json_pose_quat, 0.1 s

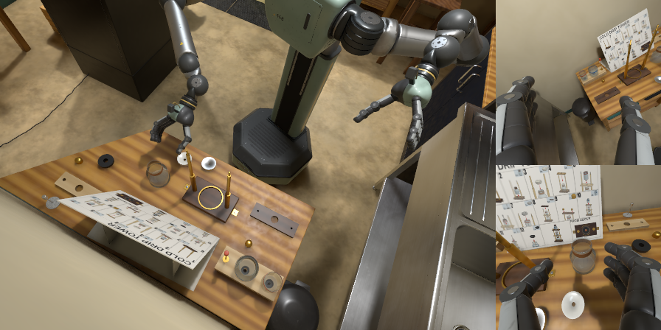R 722 -14 155, 85 25 -47, 27 -96 -3, 80, tips 0 -49 145, 23 48 147, 0 48 147, -23 48 147. L 369 498 470, 87 11 -48, -10 -91 -39, 126, tips 0 76 145, 23 -74 147, 0 -74 147, -23 -74 147. Base. Camera 949 507 1039, -38 -27 -89, -71 70 9
{"right": {"position": [0.722, -0.014, 0.155], "rotation": [0.083, -0.850, -0.111, -0.508], "gripper": 0.080, "thumb": [0.000, -0.049, 0.145], "index": [0.023, 0.048, 0.147], "middle": [0.000, 0.048, 0.147], "ring": [-0.023, 0.048, 0.147]}, "left": {"position": [0.369, 0.498, 0.470], "rotation": [0.150, -0.848, 0.143, -0.488], "gripper": 0.126, "thumb": [0.000, 0.076, 0.145], "index": [0.023, -0.074, 0.147], "middle": [0.000, -0.074, 0.147], "ring": [-0.023, -0.074, 0.147]}, "base": [0.000, 0.000, 0.000]}

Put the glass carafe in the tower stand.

{"right": {"position": [0.736, -0.017, 0.135], "rotation": [0.065, -0.850, -0.097, -0.513], "thumb": [0.000, -0.050, 0.144], "index": [0.023, 0.048, 0.146], "middle": [0.000, 0.048, 0.146], "ring": [-0.023, 0.048, 0.146]}, "left": {"position": [0.369, 0.497, 0.470]}}
